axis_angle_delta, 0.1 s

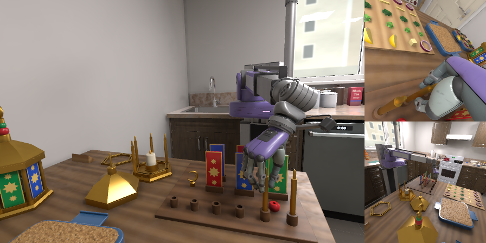R 775 286 953, 0 0 -100, 87 -50 0, 18, tips 15 31 122, 21 64 123, 4 65 123, -13 64 120, -28 72 108. Base. Camera 1231 412 1200, -76 -62 -19, -62 78 -6

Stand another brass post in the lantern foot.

position: 0.0 0.0 0.0; gripper: 0.9; thumb: 0.0 0.5 0.0; index: 0.0 -0.4 -0.1; middle: 0.0 -0.4 0.0; ring: 0.0 -0.6 0.0; little: 0.1 -0.1 0.0
base: 0.0 0.0 0.0
